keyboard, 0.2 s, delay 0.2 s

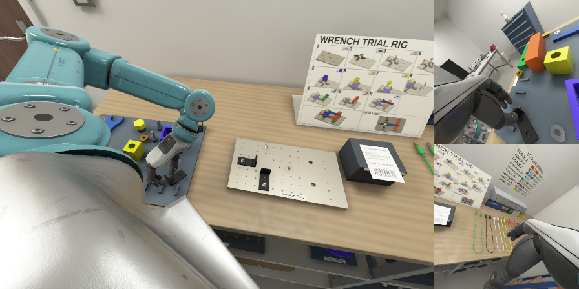R 548 172 21, 0 100 1, 76 -1 64, 96, tips 15 -12 123, 21 106 124, 4 106 125. L -140 464 285, -8 99 -7, 75 10 65, 20, tips 15 -29 124, 22 -64 125, 4 -65 125. Base. Head 50 50. Camera 517, 0 76 65, 100 0 0

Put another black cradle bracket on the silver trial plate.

L> f5 x1
